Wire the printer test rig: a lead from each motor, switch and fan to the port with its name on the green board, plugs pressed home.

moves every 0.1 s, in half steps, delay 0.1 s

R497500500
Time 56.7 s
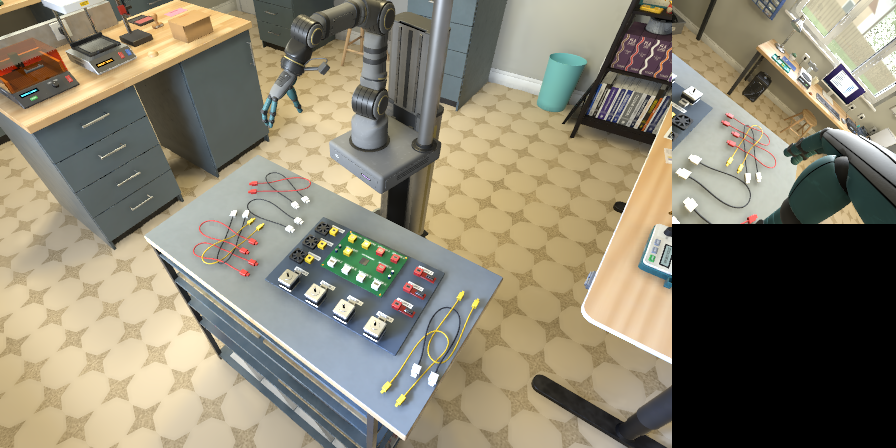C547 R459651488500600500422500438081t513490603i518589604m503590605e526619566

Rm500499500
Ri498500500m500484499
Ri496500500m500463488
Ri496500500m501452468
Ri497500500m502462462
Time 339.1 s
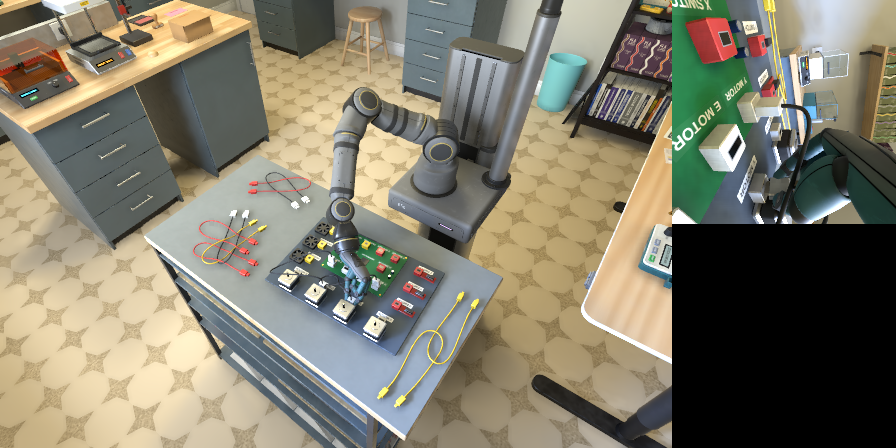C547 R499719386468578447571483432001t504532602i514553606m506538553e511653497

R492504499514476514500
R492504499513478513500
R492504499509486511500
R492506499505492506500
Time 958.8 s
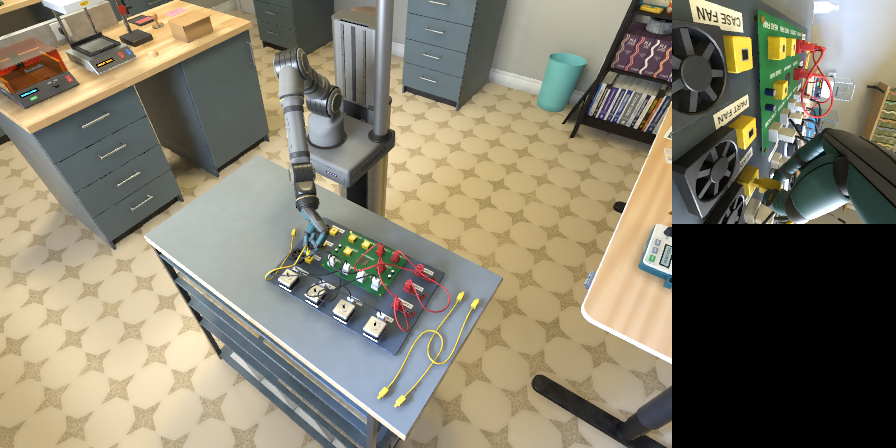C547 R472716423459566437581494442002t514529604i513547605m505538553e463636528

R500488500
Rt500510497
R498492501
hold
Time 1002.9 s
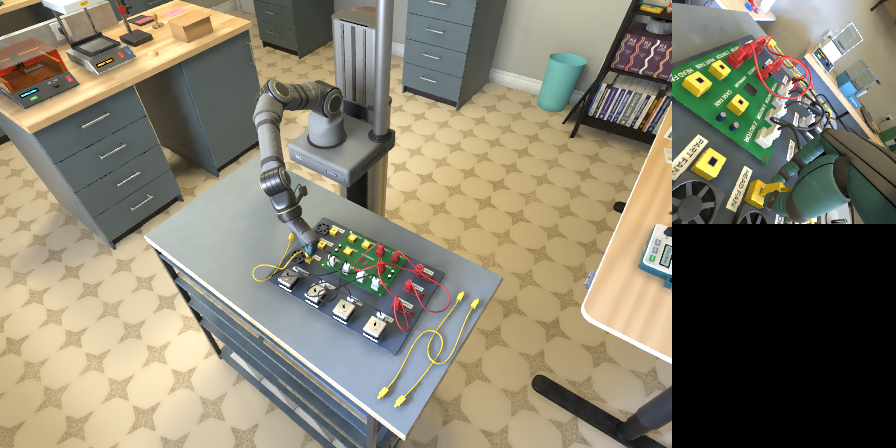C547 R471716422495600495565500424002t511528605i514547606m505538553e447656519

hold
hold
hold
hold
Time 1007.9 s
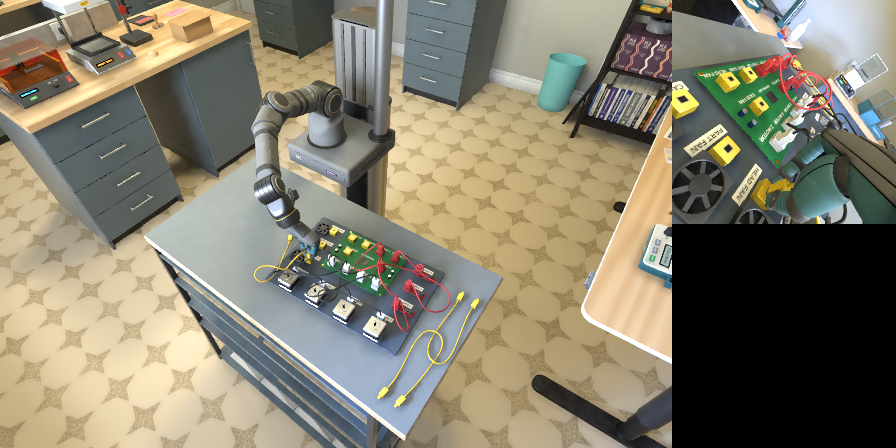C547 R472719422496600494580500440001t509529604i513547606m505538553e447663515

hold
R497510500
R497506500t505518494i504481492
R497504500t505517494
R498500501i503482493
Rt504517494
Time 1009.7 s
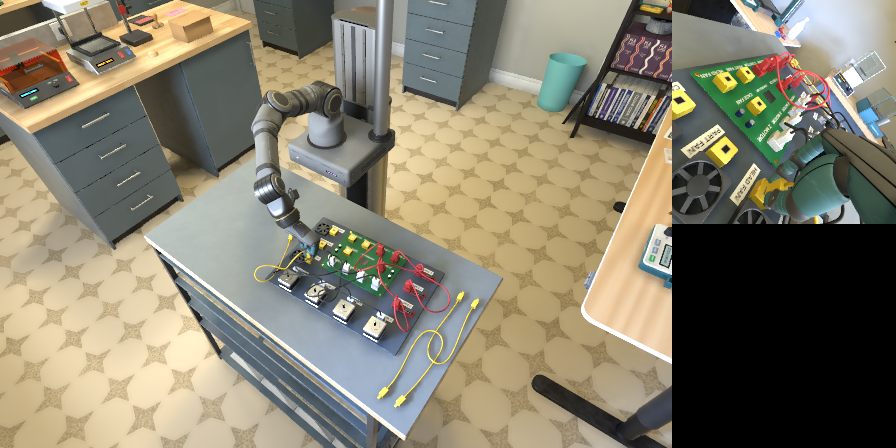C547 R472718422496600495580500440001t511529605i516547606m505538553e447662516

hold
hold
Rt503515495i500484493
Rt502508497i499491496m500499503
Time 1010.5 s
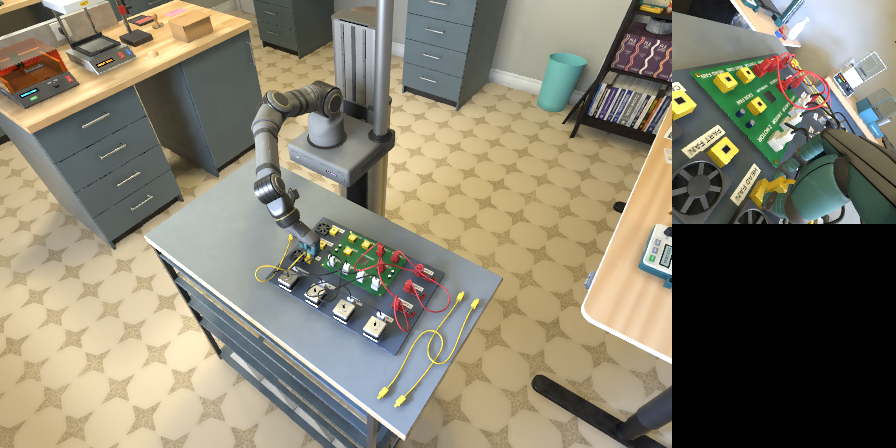C547 R472718422496600495580500440008t513524604i514553605m505536558e447662516

Rt500497500i498504500m500500505
Rm500501505
Rt500501500i500499500m500501505
Rt500501500m500502504
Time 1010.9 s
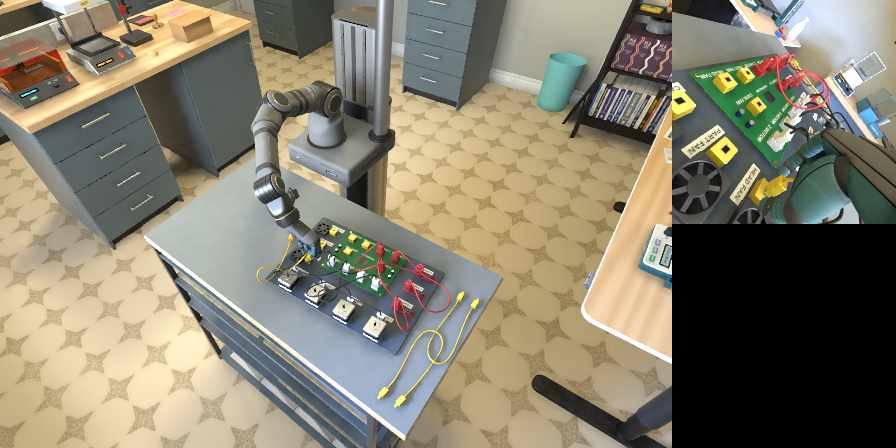C547 R472718422496600494580500440013t513521604i512558605m505536563e447662516

Ri500499500
R500494503500502500500
R500488503500504500500
R498484501500506500500
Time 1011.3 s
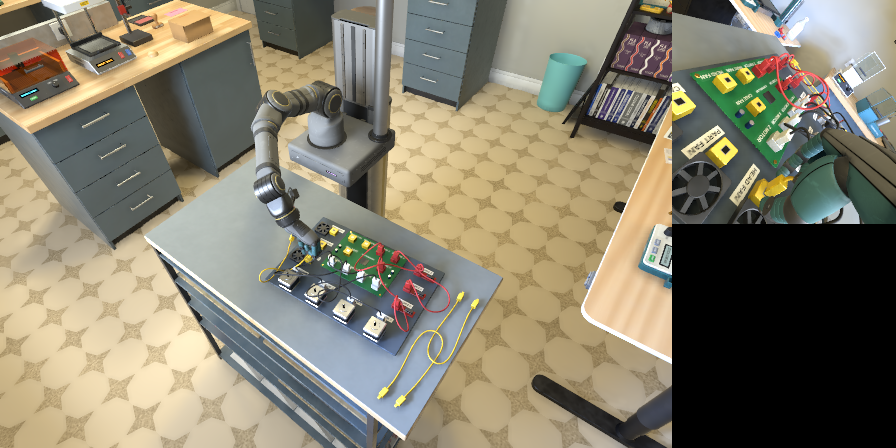C547 R472717422496600495580500439013t513522604i513557605m505537565e447661516

R500484500m499500500
hold
R500494500500502500500m499500499
Rm500500498
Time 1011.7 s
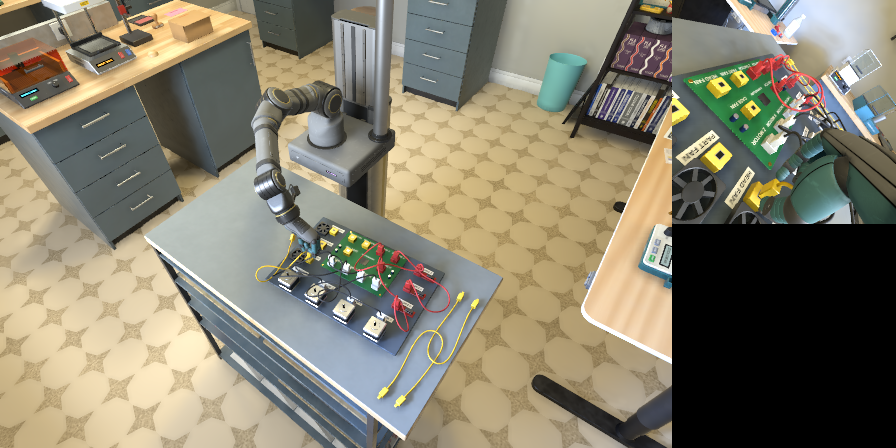C547 R472715422496600495578500438012t513522604i513557605m505538565e447660516

R498498501
hold
Rm500499499
R498500501
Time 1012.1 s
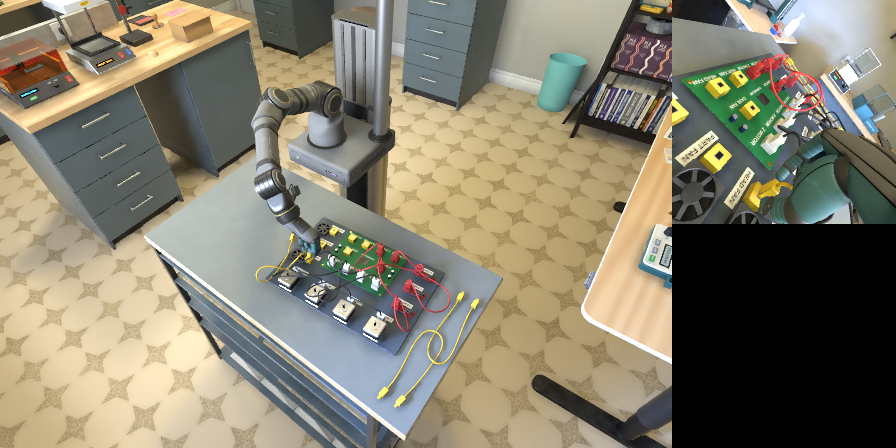C547 R472715422495600495578500437012t513522604i513557605m505538564e447660516

R498500504
hold
hold
hold
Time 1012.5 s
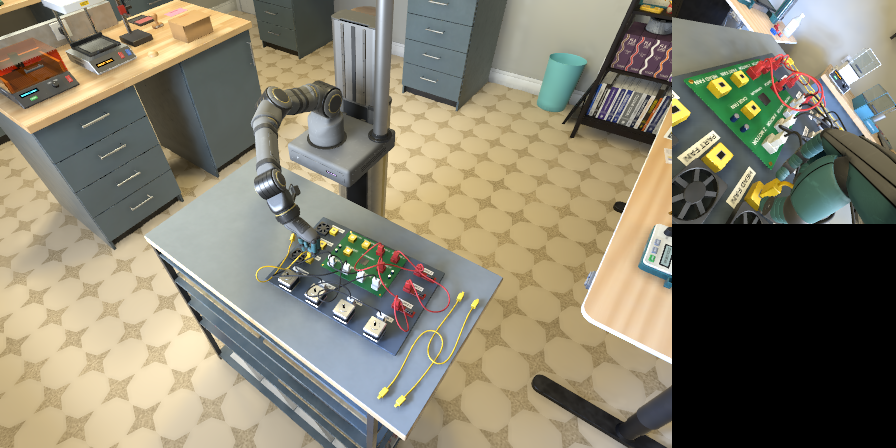C547 R472715422495600495578500437012t513522604i513557605m505537563e447660517

Rt500501500i500499500
Rt500505500i500496500
Ri500496500
Ri500495500
Rt500504500i501495500
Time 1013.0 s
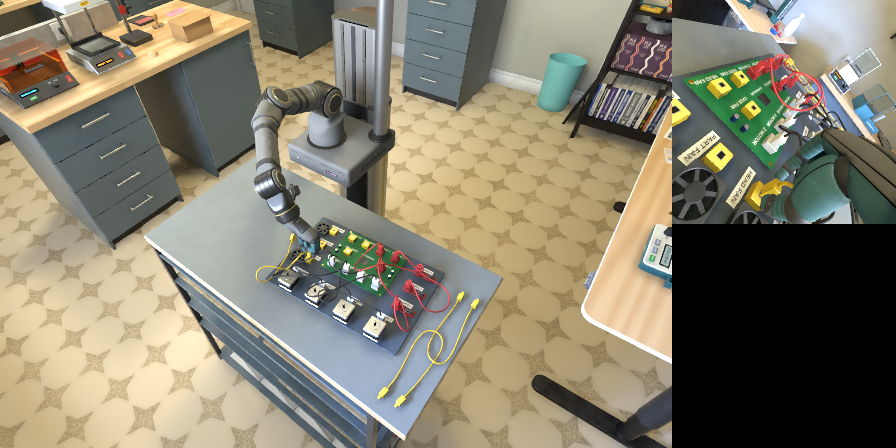C547 R472715422496600495578500437007t513525604i513554605m505537563e447660517

Rt500504500i501495500
Rt500504500i501495500
Rt500501500i500499500
Rt500505498i500494498m500500499
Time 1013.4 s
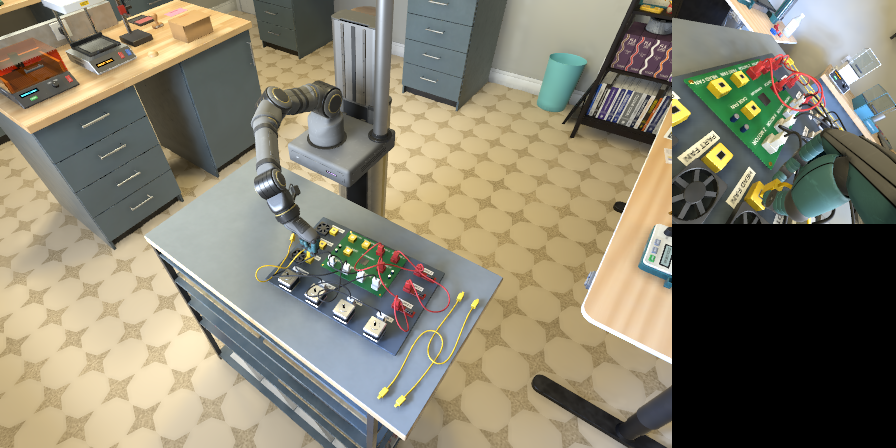C547 R472715422496600495578500437002t513528605i514550606m505537563e447660517

Rt500510496i501490496m500500497
Rt501512495i502488495
Rt501511496
Rt501512496i502489496m500500497
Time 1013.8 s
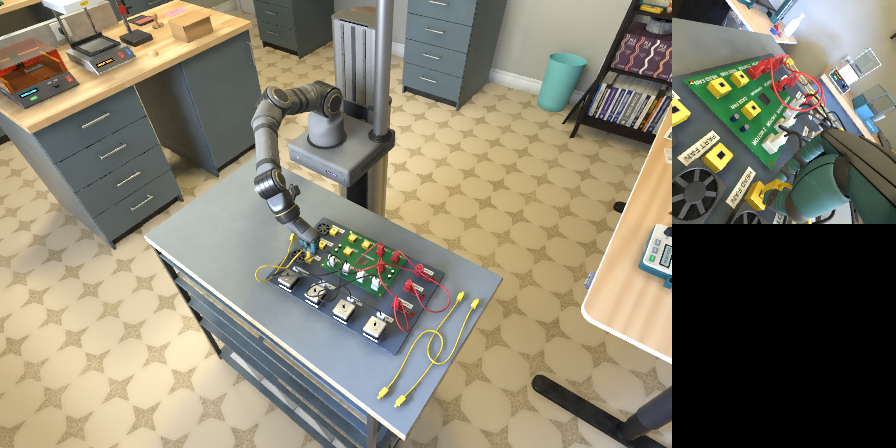C547 R472715422495600495578500437001t513529604i513548605m505537560e447660517

hold
hold
R497500500502500496500t502513496i502487495m500500497
R496500498502500490500t502514496i502486495
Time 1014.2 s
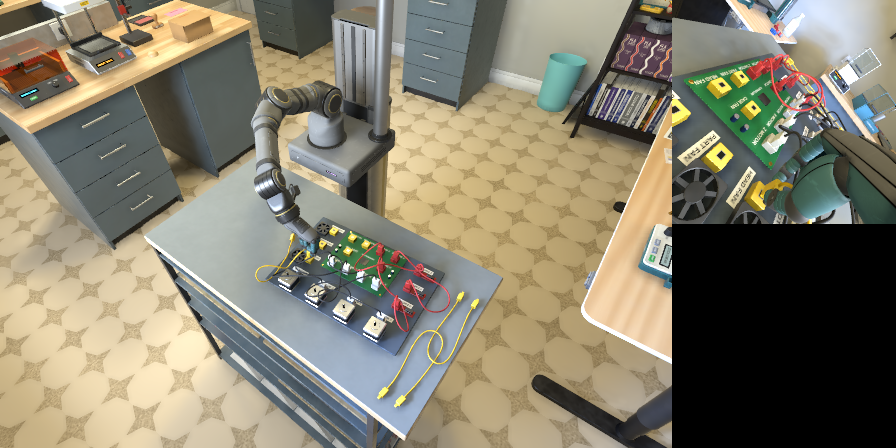C547 R472715422496600495578500437001t513529604i514549605m505537558e447660517

R496502498504500486500t502514495
R496502498504500486500m500500498
R497504500
R497506500
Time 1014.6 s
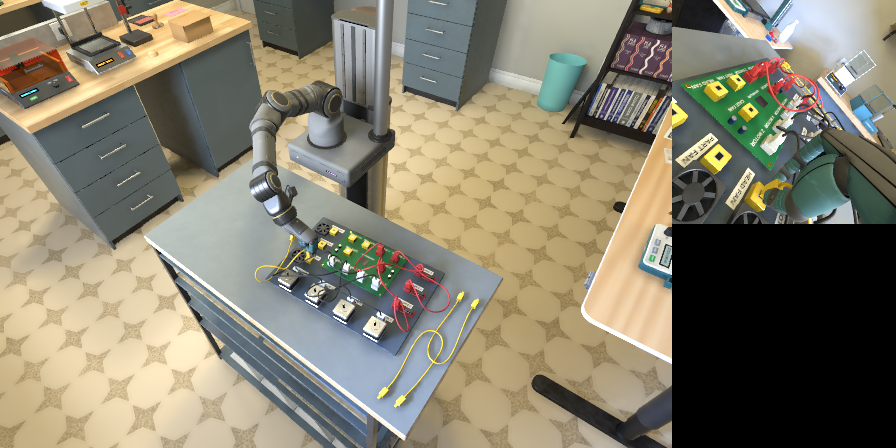C547 R471716422502600497578496437000t513530604i513548605m505537556e447663516

Rm500500498
R498506501
R498506501
R498506501
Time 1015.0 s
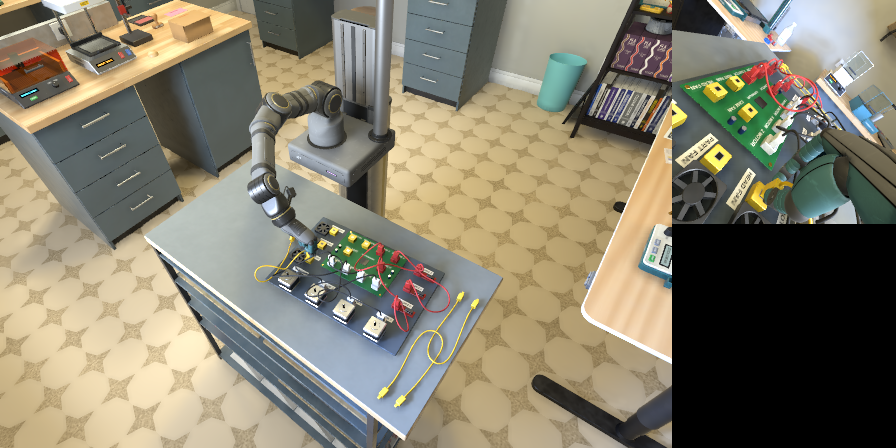C547 R471716422504600497578496437000t513530604i513549605m505537553e446663515

hold
hold
hold
hold
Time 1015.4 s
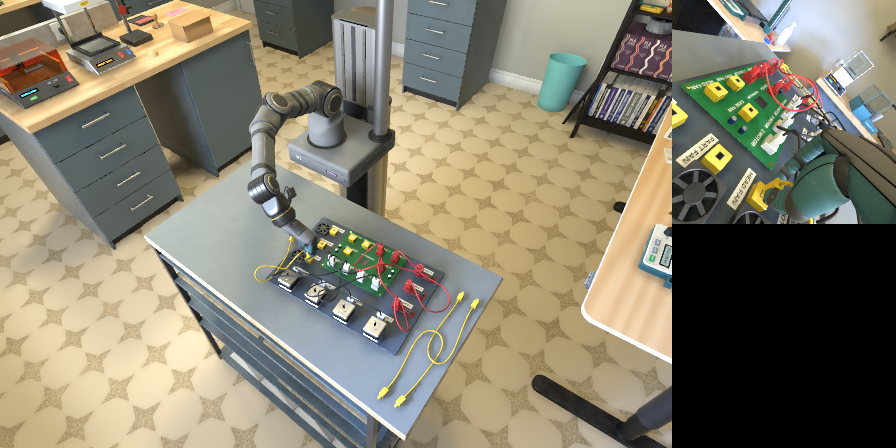C547 R471716422504600497578495437000t513530604i513549605m505537553e446664515

hold
hold
hold
hold
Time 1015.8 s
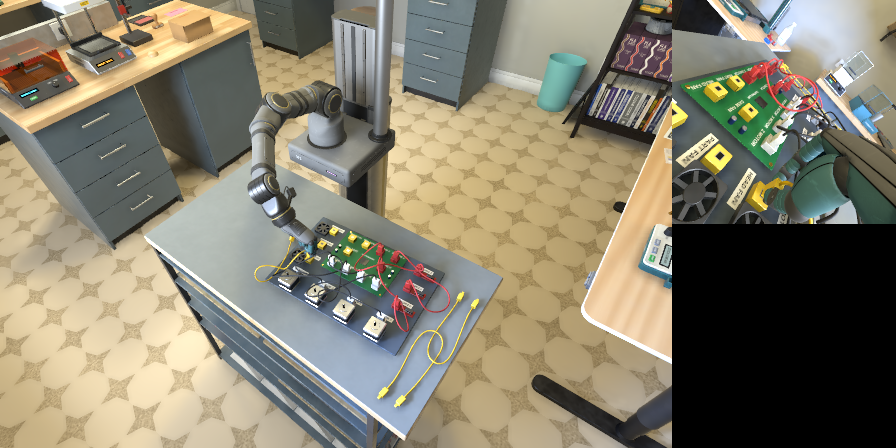C547 R471716422504600497578495437000t513530604i513549605m505537553e446664515

hold
hold
hold
hold
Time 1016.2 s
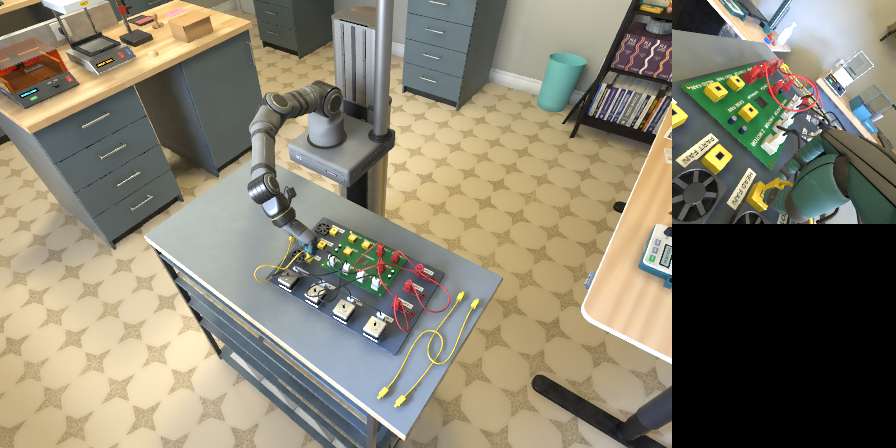C547 R471716422504600497578495437000t513530604i513549605m505537553e446664515

R497506500500498500500t502520492i504479490
R497506500500496500500t502524490i505475487
R497506500500494500500t502524489
R497508500500494500500i505475487
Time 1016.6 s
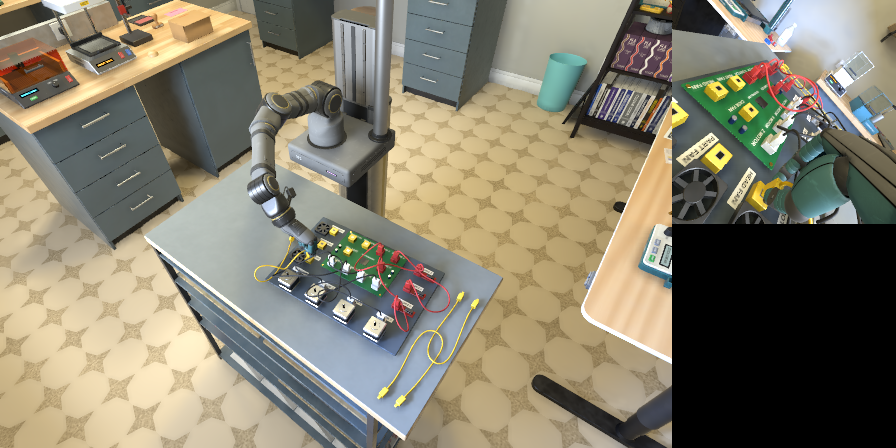C547 R471716422504600497579495438000t513530604i514548605m505537553e447664515

Rt503524489
R498510501
hold
R498512501
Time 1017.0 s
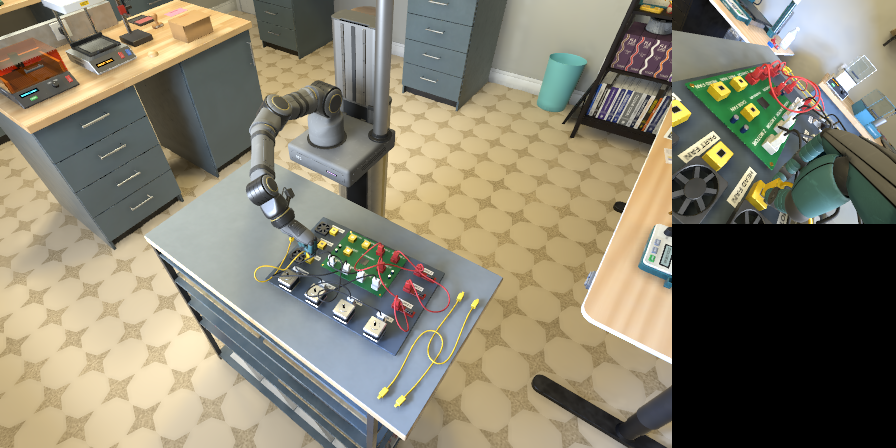C547 R471716422504600497580495440000t513531604i513548605m505537553e447665515

hold
R497514500
hold
R499514498
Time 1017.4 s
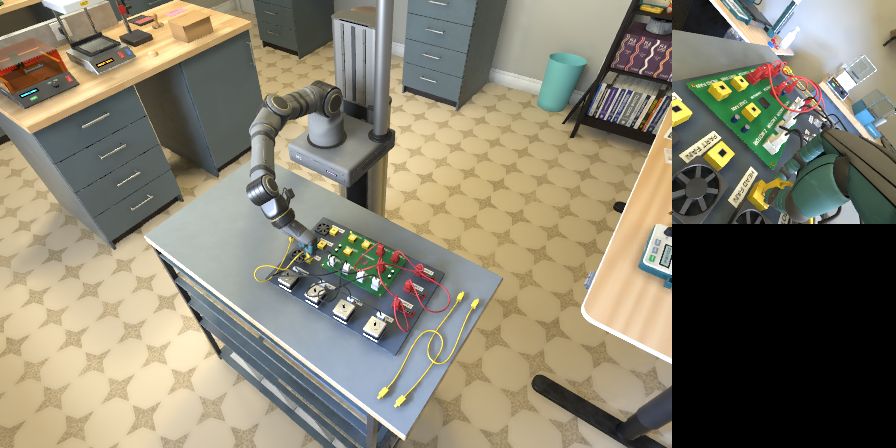C547 R471717422504600497580495440000t513531604i513548605m505537553e447665515

hold
hold
R498512501
hold
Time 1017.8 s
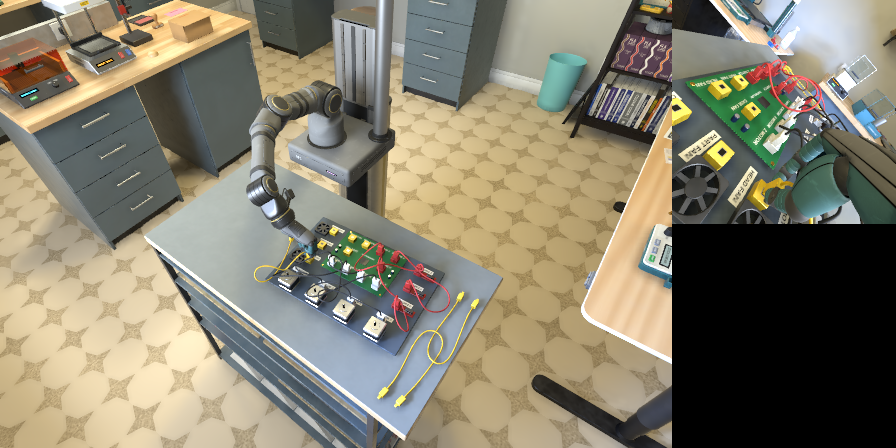C547 R471717422504600497580495440000t513531604i513548605m505537553e447665514

hold
hold
hold
hold
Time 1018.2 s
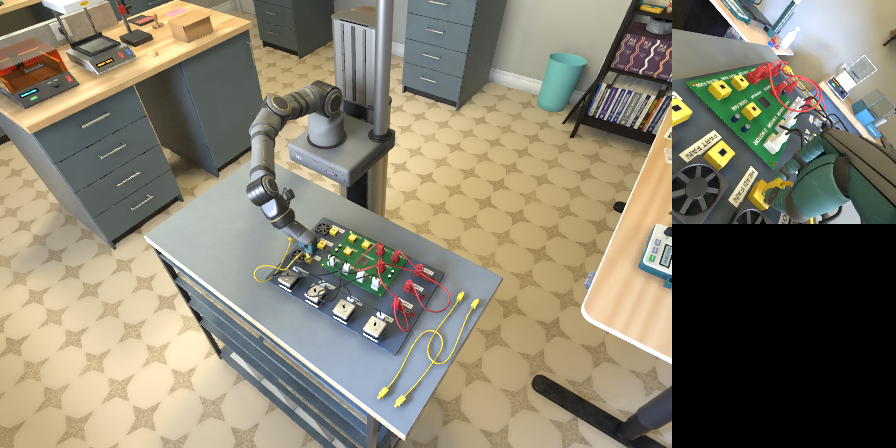C547 R471717422504600497580495440000t513531604i513548605m505537553e447665515

hold
hold
hold
hold
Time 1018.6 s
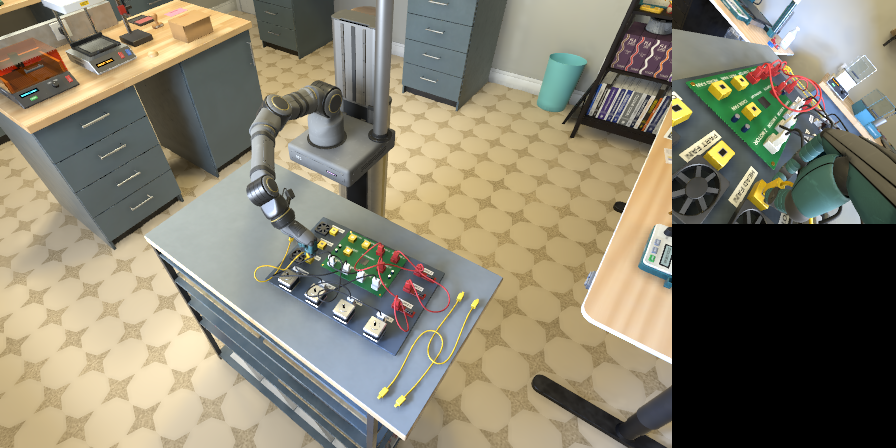C547 R471717422504600497580495440000t513531604i513548605m505537553e447665515

hold
hold
hold
hold
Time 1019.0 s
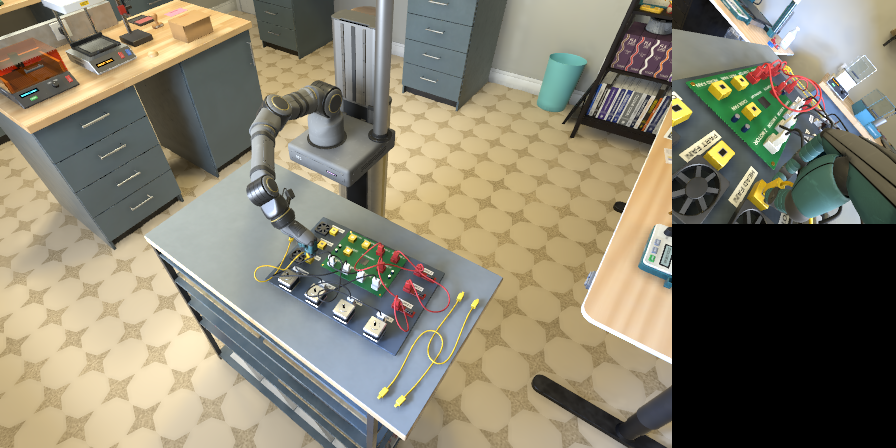C547 R471717422504600497580495440000t513531604i513548605m505537553e447665515

R498514501t504527487i506471484m500501499
Rt504528486i506471483
R497516500503496500500
R497516500503492500500
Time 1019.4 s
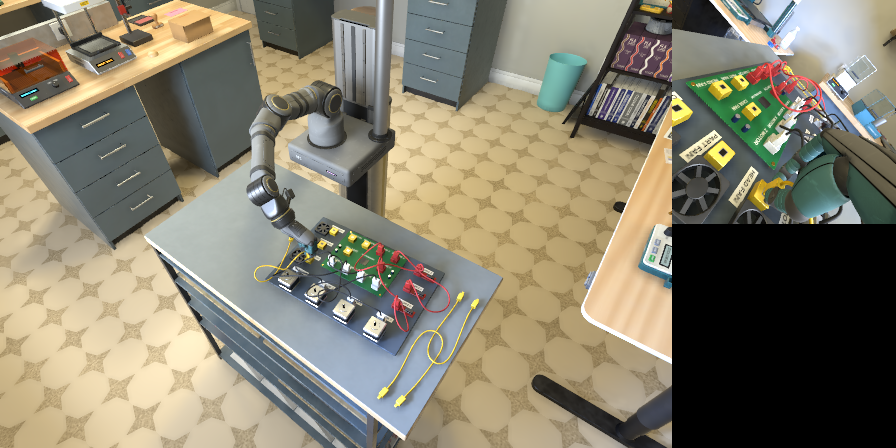C547 R471717422504600497580495440000t513531604i513548605m505538553e446665515

R497516500500498500500
R497512503500506500500t504529485i506471483
R498514501
R497514500501502502500
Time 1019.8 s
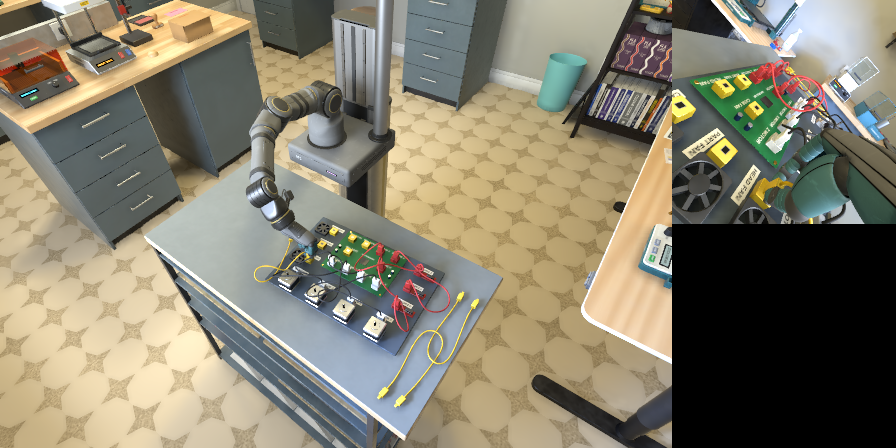C547 R471718422505600497580495440000t513531604i514548605m505538552e446665515

hold
hold
hold
hold
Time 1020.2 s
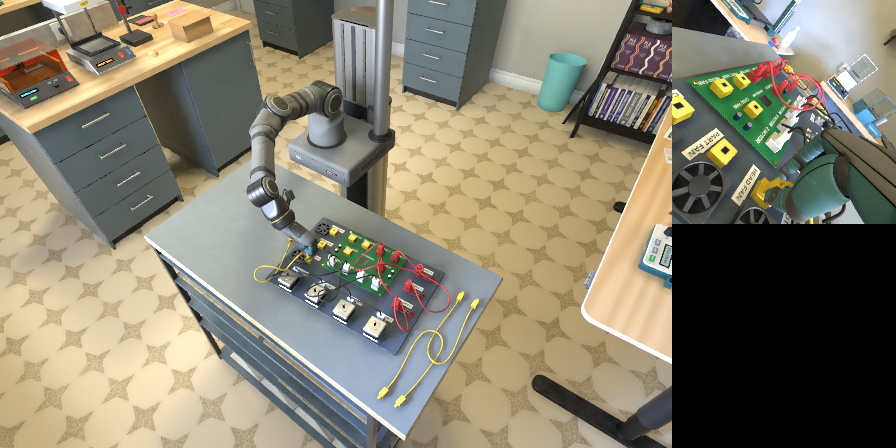C547 R471718422504600497580495440000t513531604i514548605m505538552e446665514

hold
hold
hold
hold
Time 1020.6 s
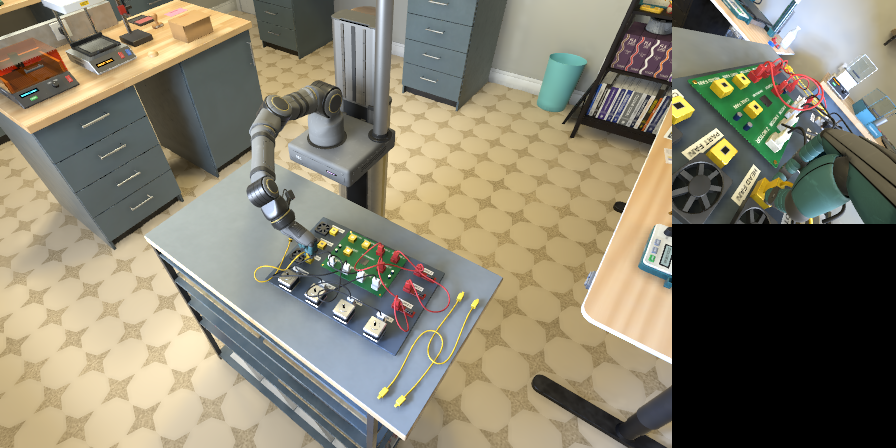C547 R471718422504600497580495440000t513531604i514548605m505538552e446665514

hold
hold
hold
hold
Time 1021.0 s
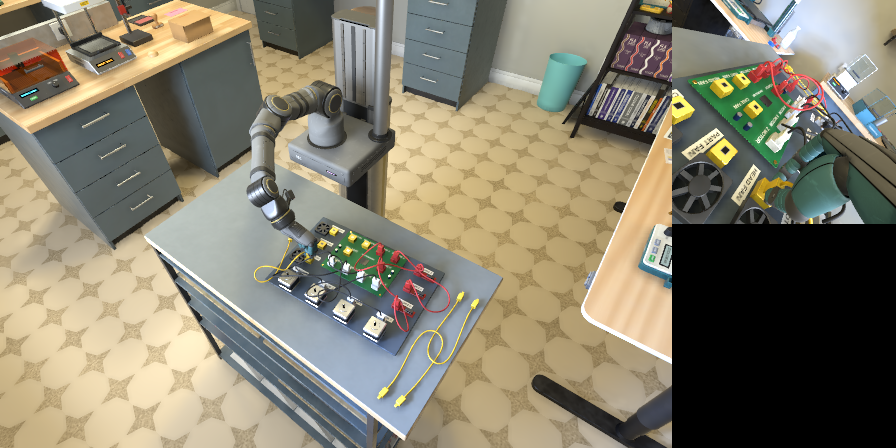C547 R471718422504600497580495440000t513531604i514548605m505538552e446665514

hold
hold
hold
hold
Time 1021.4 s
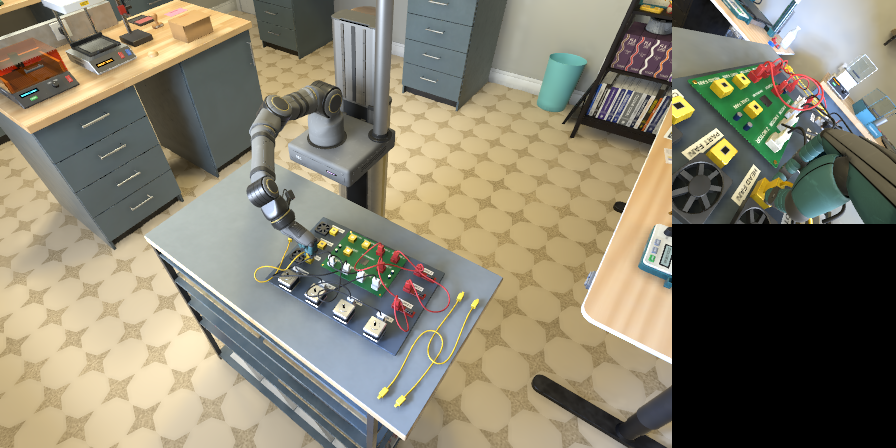C547 R471718422504600497580495440000t513531604i514548605m505538552e446665514

hold
hold
hold
hold
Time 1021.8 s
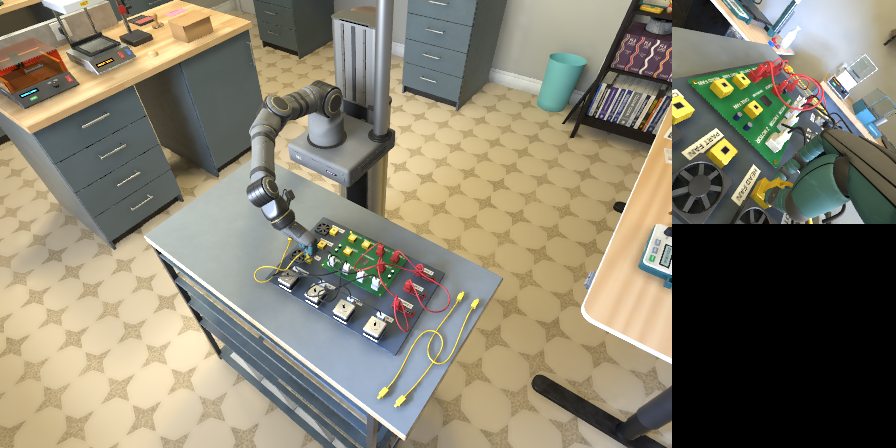C547 R471718422504600497580495440000t513531604i514548605m505538552e446665514

hold
R499500498500500500500
hold
hold
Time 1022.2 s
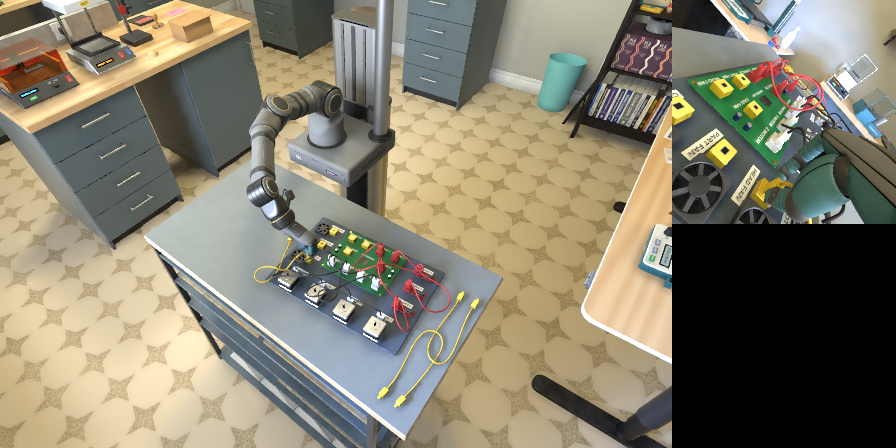C547 R471718422504600497580495440000t513530604i514548605m505538552e446665514

hold
R500500500
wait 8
Rt502518493i503483493
Rt500502500i500498500
Rt500499500i500501500
R498500501t500499500i500501500
R498500501t500499499i500502499
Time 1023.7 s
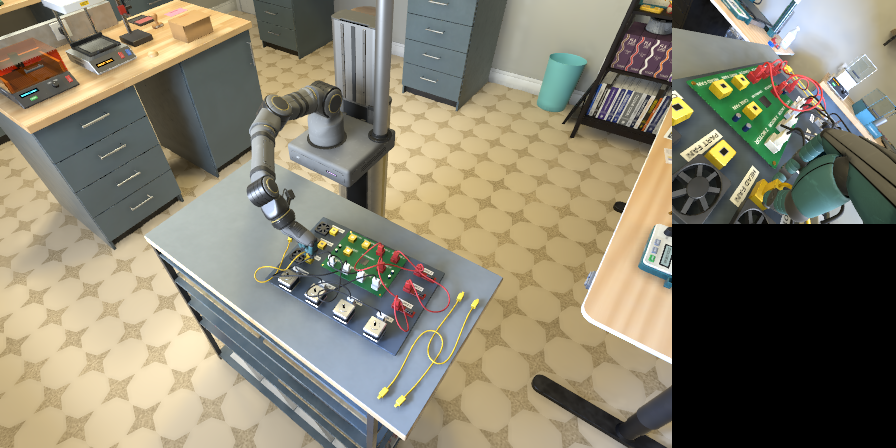C547 R471718422504600497580495440003t513528605i513549606m505538552e446665515

Rt500498499i500502499
Rt500492500i499508500m500500502
Rt500488500i499512500m500498504
Rt500491500i499510500m500499507
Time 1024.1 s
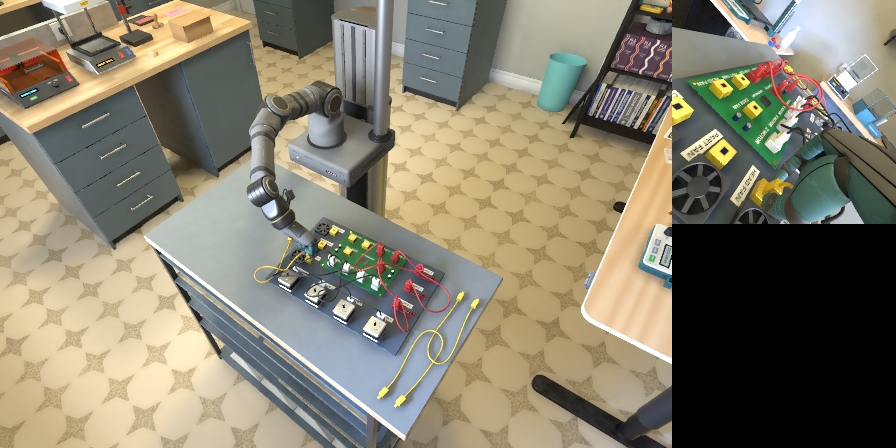C547 R471718422504600497580495440010t513524604i513554605m505538553e446665515

Rt500495500i500505500m500499504
Rm500500505
Rm500500504
R498500501
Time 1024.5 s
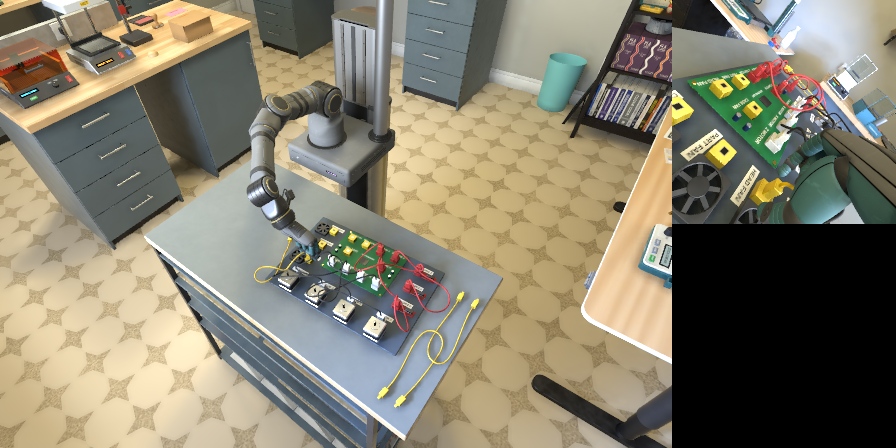C547 R471718422504600497580495440020t512517604i513562605m505537559e446665515

R498506501
R497502500m500500501
R498490501
R498468501m500500501
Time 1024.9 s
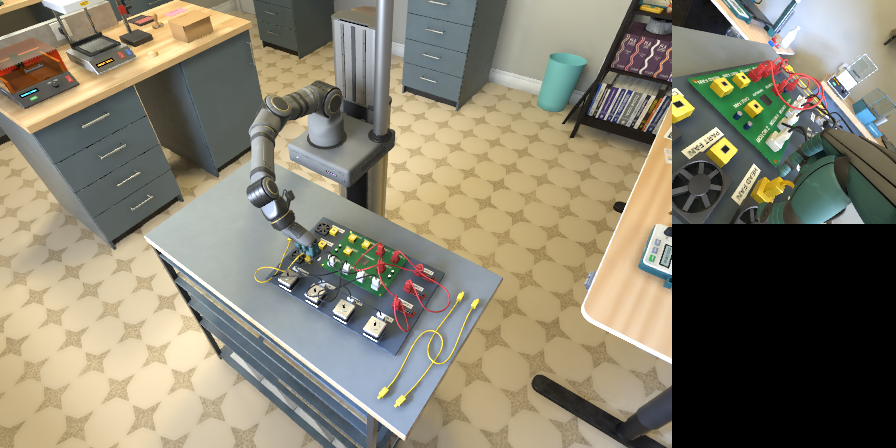C547 R471718422504600497580495440020t512517604i513562605m505537562e446665515

R497446503
R493426503
R489414509502500499500
R477416519505504496500
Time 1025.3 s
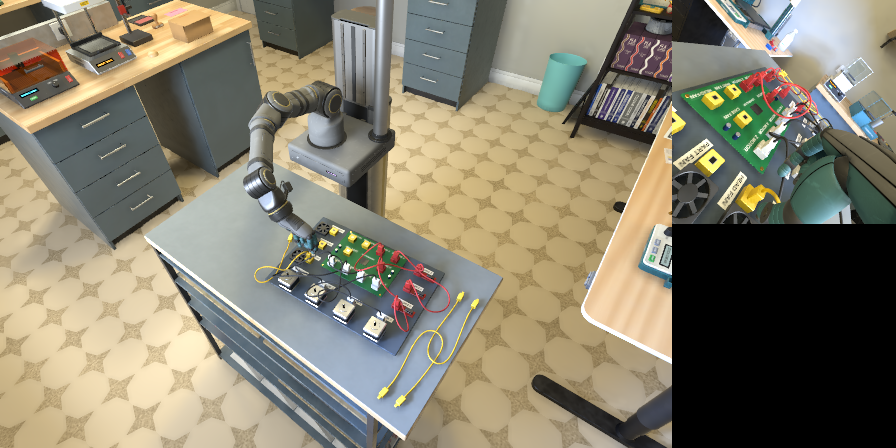C547 R470709422504600497580495440020t512517604i513562605m505536562e447662515

R454432535508510494500
R431456551509518492500
R414478562512522490500
R407496570514524489500
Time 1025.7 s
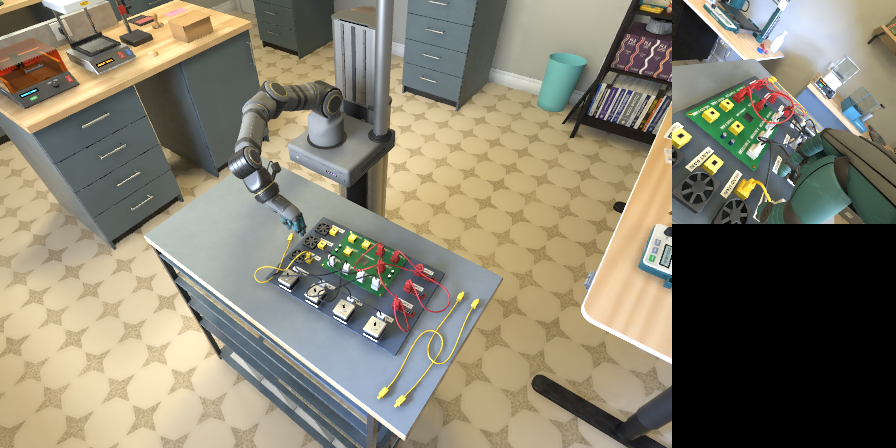C547 R460697430508600502574495433020t512517604i513562605m505536562e443655523

R407504570513524487500
R415508563511520488500
R434506548510516490500
R457504532508510494500
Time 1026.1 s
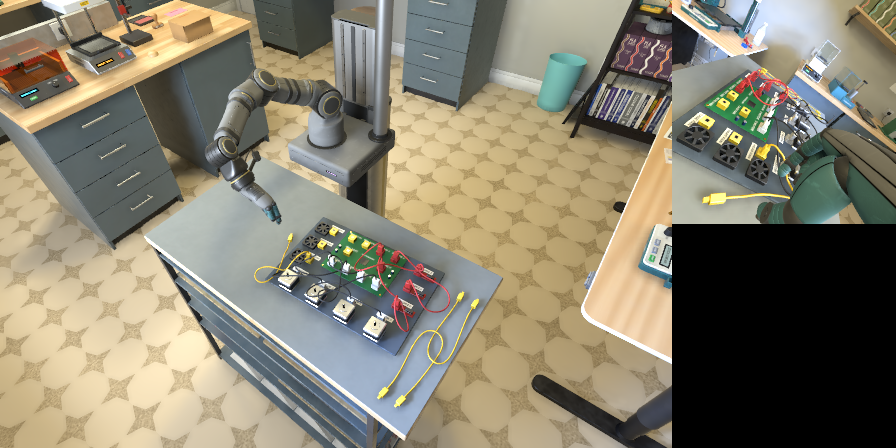C547 R445698441516598507564495423020t512517604i513562605m505536562e436653533

R480502516
hold
hold
hold
R489500509500506503500
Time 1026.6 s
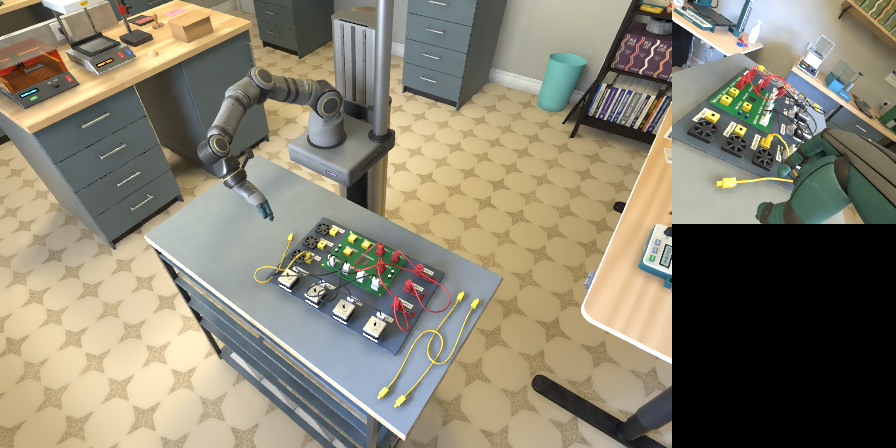C547 R443699443517598509562496422020t512517604i513562605m505536562e435652534

R477500519499512506500e490488529
R456500535499520511500
R442502546500526516500
R432502555502532522500
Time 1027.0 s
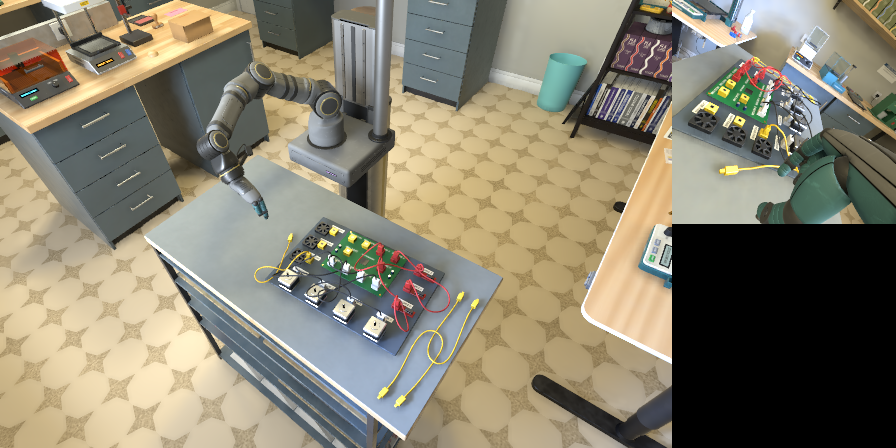C547 R438699447514599507556498417020t512517604i513562605m505536562e433650538

R427502559503536523500
R425502560505536522500
R424504562506536521500
R424504562506534521500
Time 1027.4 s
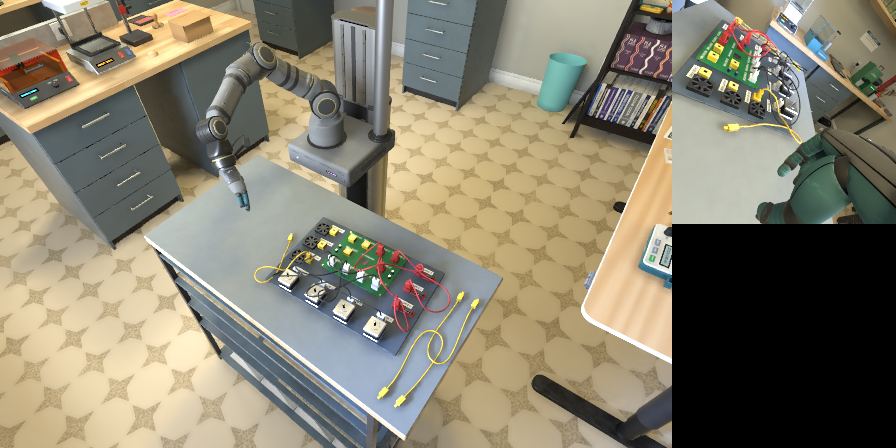C547 R423700459501600508534507406020t512517604i513562605m505536562e436640552

R422504560509534521500
R422502560509534521500
R421504561512536521500
R421504561512536521500
